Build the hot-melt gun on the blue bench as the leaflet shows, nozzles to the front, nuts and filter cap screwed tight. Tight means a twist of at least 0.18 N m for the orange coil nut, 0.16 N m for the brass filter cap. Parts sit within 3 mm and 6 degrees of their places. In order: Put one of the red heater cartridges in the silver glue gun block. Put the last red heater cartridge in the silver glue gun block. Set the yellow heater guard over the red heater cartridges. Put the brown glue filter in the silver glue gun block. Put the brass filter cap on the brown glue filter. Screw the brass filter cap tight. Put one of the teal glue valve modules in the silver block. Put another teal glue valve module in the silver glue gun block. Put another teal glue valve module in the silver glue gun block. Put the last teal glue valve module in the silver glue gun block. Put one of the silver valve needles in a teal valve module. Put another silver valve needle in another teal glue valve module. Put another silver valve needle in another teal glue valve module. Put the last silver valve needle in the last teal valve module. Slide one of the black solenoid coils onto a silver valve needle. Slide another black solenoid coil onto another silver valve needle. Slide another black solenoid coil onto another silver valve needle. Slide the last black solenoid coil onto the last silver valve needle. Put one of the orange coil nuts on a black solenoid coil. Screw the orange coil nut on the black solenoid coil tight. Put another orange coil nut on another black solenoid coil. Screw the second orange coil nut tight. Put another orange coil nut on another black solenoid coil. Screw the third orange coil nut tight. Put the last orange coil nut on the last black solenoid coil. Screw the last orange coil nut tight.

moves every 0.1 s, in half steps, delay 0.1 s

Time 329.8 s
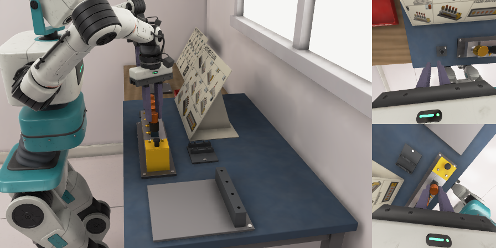C525 R475623520500600500418500443027e453534451 L453616622500600500523500403021e401569673

hold
hold
R500500500500494500500
R500498500500470500500
R500498500500440500500
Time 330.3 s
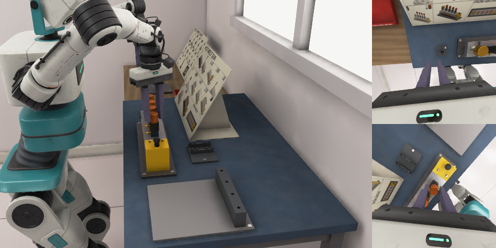C525 R474624520500600500421500439036e453534451 L453616622500600500523500403021e401569673

R500500500500418500500
R502500499500404500500e512522492
R500500500498400501500
R500500500497400499500
R500500500500400500500e512524492
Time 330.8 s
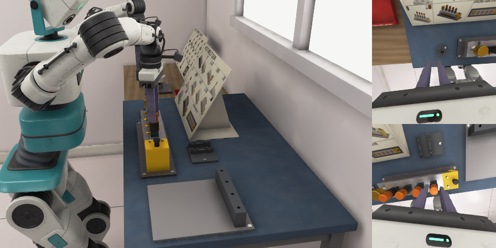C525 R474623520500600500493500400036e457541449 L453616622500600500523500403021e401569673

R500500500500398500500
R500500500500398500500
R500502500500400500500e511522496
R500500500500400500500
R500500500498398501500e510518499
